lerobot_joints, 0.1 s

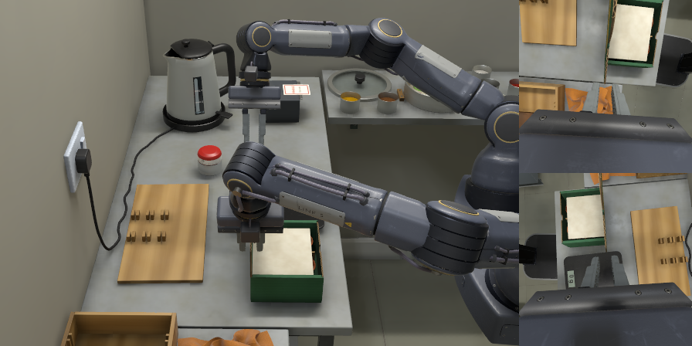R joints 14 63 63 46 -42 89 -69, 626 -82 221, -4 51 -86, 100 10 1, 20. L joints 28 52 59 57 -45 89 -67, 599 232 210, 2 -31 -95, -100 -9 0, 20. Torso joints 506. Base. Camera 498 1170 1046, 7 -81 -58, -100 -10 1
{"right_j1.pos": 13.7, "right_j2.pos": 62.6, "right_j3.pos": 63.1, "right_j4.pos": 45.7, "right_j5.pos": -41.8, "right_j6.pos": 89.1, "right_j7.pos": -69.3, "right_grip.pos": 18, "left_j1.pos": 28.3, "left_j2.pos": 51.6, "left_j3.pos": 59.3, "left_j4.pos": 57.1, "left_j5.pos": -44.7, "left_j6.pos": 89.3, "left_j7.pos": -67.3, "left_grip.pos": 18, "t1.pos": 505.5, "forward.pos": 0.0, "left.pos": 0.0, "turn_left.pos": 0.0}

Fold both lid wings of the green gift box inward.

{"right_j1.pos": 14.2, "right_j2.pos": 64.6, "right_j3.pos": 62.0, "right_j4.pos": 49.4, "right_j5.pos": -42.2, "right_j6.pos": 84.4, "right_j7.pos": -67.9, "right_grip.pos": 18, "left_j1.pos": 29.3, "left_j2.pos": 52.6, "left_j3.pos": 58.9, "left_j4.pos": 60.5, "left_j5.pos": -45.5, "left_j6.pos": 85.4, "left_j7.pos": -66.2, "left_grip.pos": 18, "t1.pos": 504.9, "forward.pos": 0.0, "left.pos": 0.0, "turn_left.pos": 0.0}
